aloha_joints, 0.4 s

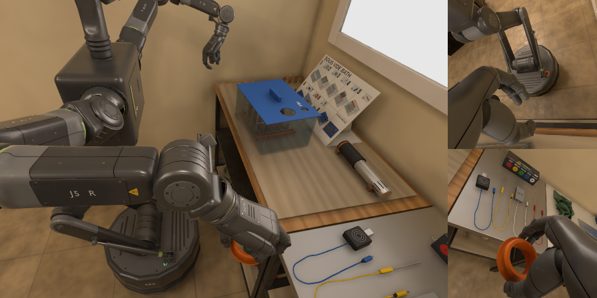R joints 40 120 -36 106 108 -51 10, 349 -550 296, 0 0 -100, 98 -18 0, 67, tips 15 6 124, 23 88 125, 6 88 125, -10 43 56, -22 42 51. L joints -27 133 15 91 -36 90 39, 378 398 250, 19 10 -98, 85 49 21, 32, tips 14 -24 124, 23 -70 125, 6 -70 125, -10 -40 66, -22 -39 59. Torso joints 283. Base. Camera 258 -759 719, 12 74 -66, 99 -13 4
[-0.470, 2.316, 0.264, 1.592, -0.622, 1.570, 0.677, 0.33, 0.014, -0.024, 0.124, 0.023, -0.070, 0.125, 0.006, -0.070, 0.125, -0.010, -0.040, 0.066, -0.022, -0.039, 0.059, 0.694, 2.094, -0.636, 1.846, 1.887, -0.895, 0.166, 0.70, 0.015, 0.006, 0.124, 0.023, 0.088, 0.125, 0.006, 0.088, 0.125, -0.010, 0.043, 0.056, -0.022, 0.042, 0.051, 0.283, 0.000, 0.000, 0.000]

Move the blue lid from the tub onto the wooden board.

[-0.469, 2.316, 0.264, 1.594, -0.622, 1.569, 0.678, 0.33, 0.014, -0.024, 0.124, 0.023, -0.070, 0.125, 0.006, -0.070, 0.125, -0.010, -0.040, 0.065, -0.021, -0.040, 0.059, 0.692, 2.094, -0.635, 1.847, 1.886, -0.895, 0.168, 0.55, 0.016, 0.022, 0.123, 0.023, 0.081, 0.125, 0.006, 0.080, 0.124, -0.010, 0.044, 0.055, -0.021, 0.041, 0.051, 0.283, 0.038, 0.053, -0.246]
